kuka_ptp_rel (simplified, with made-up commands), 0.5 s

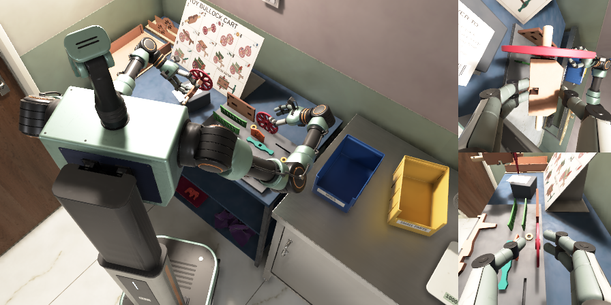R joints 16 38 66 91 -79 4, 556 -361 148, 36 73 -58, 90 -43 1, 28, tips 0 -23 145, 12 22 147, -12 22 147. L joints 44 -6 47 48 -97 86, 592 -1 181, -17 -78 -61, -13 -59 79, 42, tips 0 45 146, 12 -14 146, -12 -14 146. Torso joints 829. Base. Camera -459 -389 1367, 54 12 -83, 21 -98 0

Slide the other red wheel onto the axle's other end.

R: PTP_REL {A1 0.43, A2 0.28, A3 -8.87, A4 2.73, A5 0.96, A6 -7.04}
R: GRIP(28.0)
L: PTP_REL {A1 -0.04, A2 0.01, A3 0.08, A4 0.01, A5 -0.03, A6 0.02}
L: GRIP(26.9)
